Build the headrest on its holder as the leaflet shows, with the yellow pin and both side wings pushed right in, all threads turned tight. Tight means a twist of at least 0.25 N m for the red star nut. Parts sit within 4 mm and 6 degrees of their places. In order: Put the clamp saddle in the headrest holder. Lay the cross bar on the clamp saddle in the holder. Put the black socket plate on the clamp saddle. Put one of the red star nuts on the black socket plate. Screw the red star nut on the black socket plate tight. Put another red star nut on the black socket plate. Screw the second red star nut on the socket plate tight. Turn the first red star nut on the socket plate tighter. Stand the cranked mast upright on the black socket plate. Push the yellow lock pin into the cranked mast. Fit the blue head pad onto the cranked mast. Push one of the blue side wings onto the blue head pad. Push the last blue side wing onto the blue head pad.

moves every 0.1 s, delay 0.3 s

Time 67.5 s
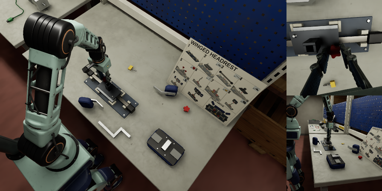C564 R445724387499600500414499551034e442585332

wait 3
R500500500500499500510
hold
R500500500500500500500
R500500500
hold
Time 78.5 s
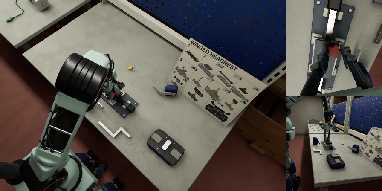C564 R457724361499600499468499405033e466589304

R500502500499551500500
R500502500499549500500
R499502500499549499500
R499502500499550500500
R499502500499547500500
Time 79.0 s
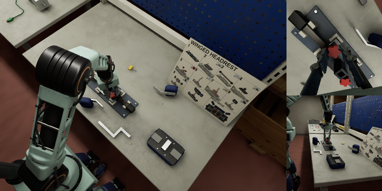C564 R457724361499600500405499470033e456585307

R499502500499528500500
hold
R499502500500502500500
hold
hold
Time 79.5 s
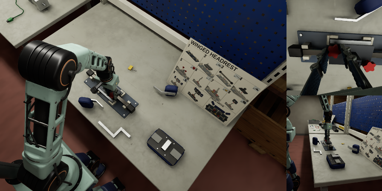C564 R457724361500600501408499540033e448584309

R500500500
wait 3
R500500500500500500510
R500500500500500500508
hold
hold
R500500500500499500500
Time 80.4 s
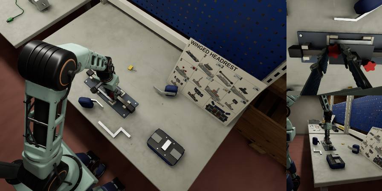C564 R457724361500600501409499541034e448583309

R500501500499483500500
R499501500499462500500
R500501501500451500500
R500500500501450500500
R500499500501450500500
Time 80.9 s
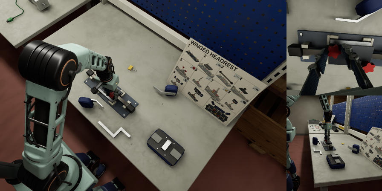C564 R457724361500600500403500523041e451584309

R501499500500449500500
R501500500500450500500
R500500500500449500500
R500500500500449500500
R501500500500452500487
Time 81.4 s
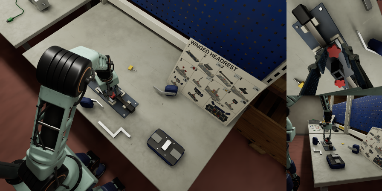C564 R457724362500600500420500440041e458586306

R501500501500486500500
R500500500500528500500
R499500501500549500500
R499500501500555500500
R499500502500555499493
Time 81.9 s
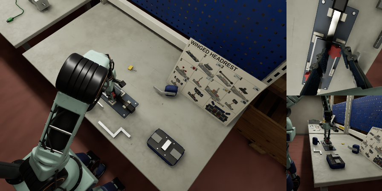C564 R457724361500600499482499402034e465588304

R500500502500554499504
R500500502500555500500
R500500502500554500500
R500500502500554499500
R500500502500552499510
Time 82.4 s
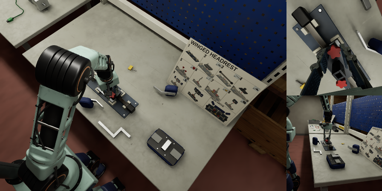C564 R457724361500600499408500461033e455585307

R501500502500517500507
R500500500500475500500
R501500499500452500500
R500500500500447500500
R500500501500446500500
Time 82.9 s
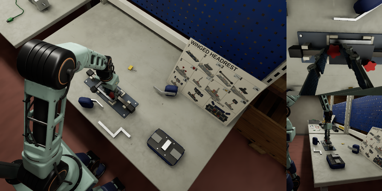C564 R457724362500600500405500532041e449584309

R500500500500447500500
R500500500501446500500e522506492
R500500500501447501500
R500500500500447501500
R500500500500450500488
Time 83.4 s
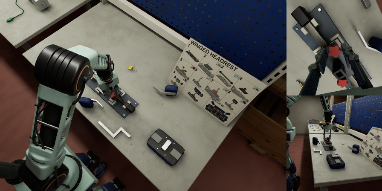C564 R457724362500600499417500444041e456586307

R500500500500484500500
R500500500500526500500
R500500502500550500500
R501500502500556499500
R501500502500555499494
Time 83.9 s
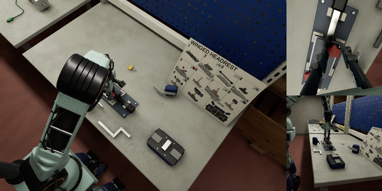C564 R457724361500600499482499402034e466589304

R501500502500554499500
R501500502500555499500
R501501502500556499500
R502501502500556499500
R502500501500553499510
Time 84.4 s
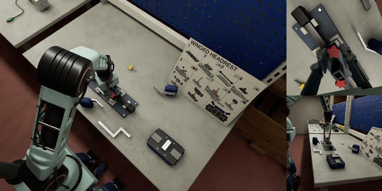C564 R457724361499600499409499460033e456585307

R502500501500519499508
R501500501500475499500
R500500500500452500500
R500500500500448500500
R500500500500448500500
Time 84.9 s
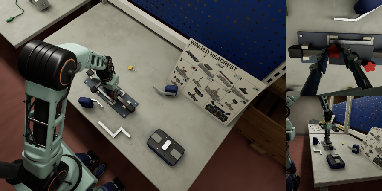C564 R457724362500600500405500531041e450584309

R500500500500446500500
R500500500500446500500
R500500500500447501500
R500500500500447501500
R501500500501449500488
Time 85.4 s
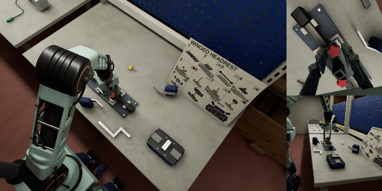C564 R457724362500600499417500444041e457586307

R500500500501482500500
R500500500500526500500
R499500501500549500500
R499501501500555500500
R499501501499554500494
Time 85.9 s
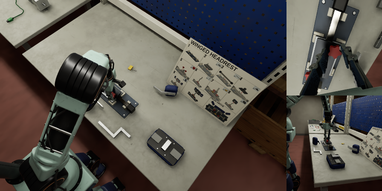C564 R457724362500600500476500403034e463588304

R499501501499555500500
R499501501500554500500
R499501502500555500500
R499501502500555500500e486498506
R500501502500551500510
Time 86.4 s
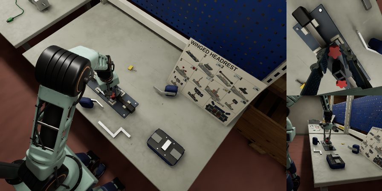C564 R457724361500600500408500460033e455585307

R500501502500517500508
R500501502500475500500
R500500500500452500500
R501499500500446500500
R500500500500447500500
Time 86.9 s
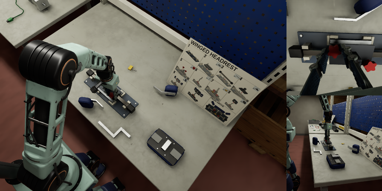C564 R457724362500600500407500538041e448584309

R500500500501447501500
R500500499500446501500
R500500500500446500500
R500500501501446500500
R500500500500448500500
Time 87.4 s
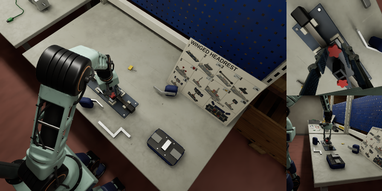C564 R457724362500600500423499436041e460586306

R500500500500465500500
R500500500500486500500
hold
hold
R500500500500524500488
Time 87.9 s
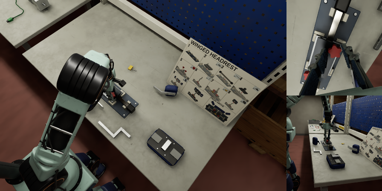C564 R457724362500600499493499400041e466589304

R500500500500546500500
R499500500500553500500
R500500500500553500500
R500500501500553500500
R500500501500554500493
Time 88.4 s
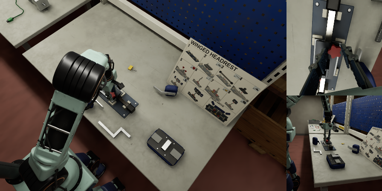C564 R457724361500600499452499412034e461587305

R500500501500554500504
R500500501500554500500
R500500501499554500500
R500500502499547500510
R500500502500509500507
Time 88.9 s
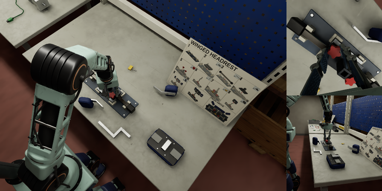C564 R457724361500600500400500495033e451584308

R500500499500467500500
R501500498500449500500
R500500500500445500500
R499500500500445500500e522505492
R500500500501445501500
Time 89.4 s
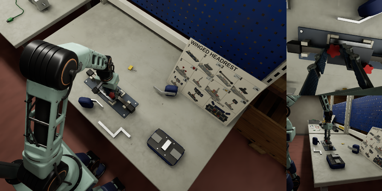C564 R457724362500600500402500521044e449584309

R501500500500447501500
R500500500500446500500
R499500500501447500500
R500500500501454500488
R501500500500492500500
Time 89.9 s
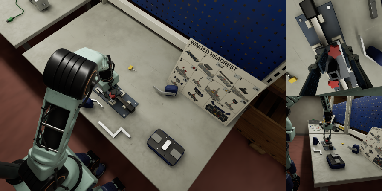C564 R457724362500600499441499420041e462587305

R500500500499533500500
R499500502500552500500
R500500502500556500500
R500500503500556500494
R500500503500555499500
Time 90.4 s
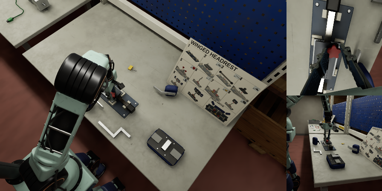C564 R457724361500600499454499411033e462587305

R501500503500556499500
R501500503500555499500
R501500502500555499500
R502500502500549499510
R502500502500510499508
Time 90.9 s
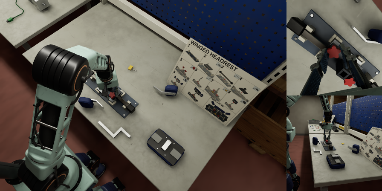C564 R457724361499600499401499484033e454585307

R502500502501469499500
R501500500501451500500
R500500500500447500500
R500500500500446500500
R500500500500447500500
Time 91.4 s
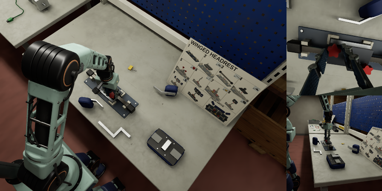C564 R457724362500600500400500509041e452585308

R500500499500446500500
R500500500501446500500
R500500500501447501500
R500500500500455500488
R500500501500492500500
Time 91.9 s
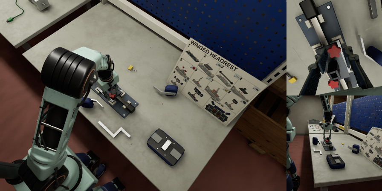C564 R457724362500600499433499426041e460587306

R499500500500533500500
R500500500500550500500
R500500500500554500500
R500500501499555500500
R501500502500553500500
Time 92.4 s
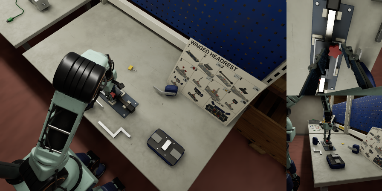C564 R457724362500600500453500412040e461587305

R501500502500554499500
R501500502500553499494
R501500502500554499500
R502500502500546500510
R502500501500508500508e501500500
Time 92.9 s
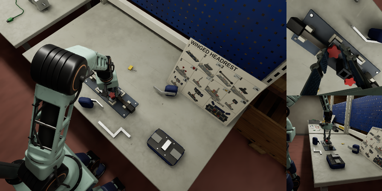C564 R457724361499600500401499485033e453585308

R501500501500468499500
R500500499500449500500
R500500500501446500500
R501500500501447500500
R500500500500447500500
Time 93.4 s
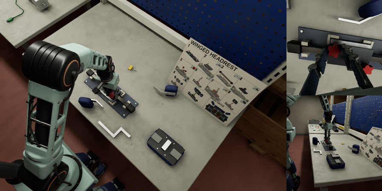C564 R457724362500600500402500520041e450584309

R500500500500446500500
R500500500500447500500
R500500500500447500500
R500500500500453500488
R500500500500492501500
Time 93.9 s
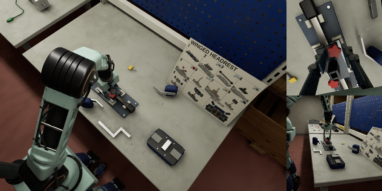C564 R457724362500600500440500420041e462587305

R500501500500532500500
R499501500500551500500
R499501500500555500500
R499501501500554500494
R499501501499555500500
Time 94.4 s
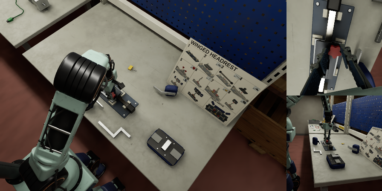C564 R457724362500600500463499407033e463588305

R499501501499553500500
R499501501500554500500
R499501502500555500500e486498506
R499501502500550500500
R500501502500530500500
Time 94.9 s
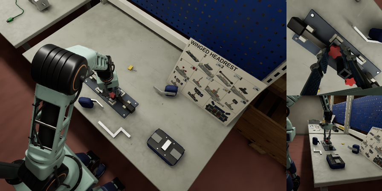C564 R457724361500600500401500484033e453585308

R500501502500511500500
hold
hold
R500500500500500500500
hold
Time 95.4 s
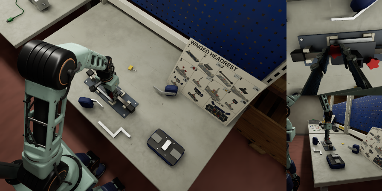C564 R457724361499600499414500551033e447584310

hold
hold
R500500502501476500510
R500500502501453500508
R500500502500446500500
R500500501500447500500
